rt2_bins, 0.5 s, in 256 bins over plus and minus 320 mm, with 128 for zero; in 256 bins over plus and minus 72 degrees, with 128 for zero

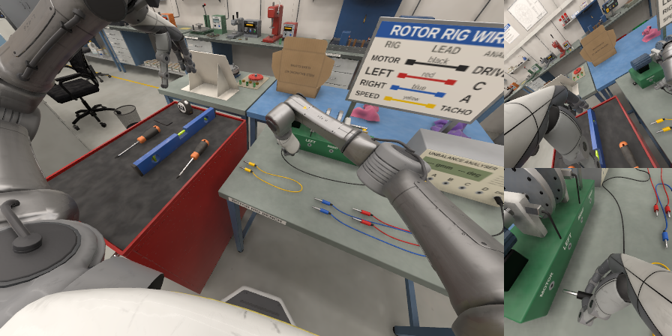R 744 45 51, 53 34 -78, -16 -86 -49, 0, tips 18 39 122, 20 62 123, 7 48 68, -11 47 60. L 569 363 388, 0 0 -100, -100 0 0, 104, tips 9 10 133, 25 -112 135, 6 -113 135, -11 -113 131. Base. Camera 133 25 564, 65 18 -74, 28 -96 0

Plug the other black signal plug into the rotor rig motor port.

0 131 128 126 129 129 125 255 128 125 130 127 131 130 128 128 128 128 128 128 128 128 128 128 128 128 0 128 128 128 128 128 128 128 128 128 128 128 128 128 128 128
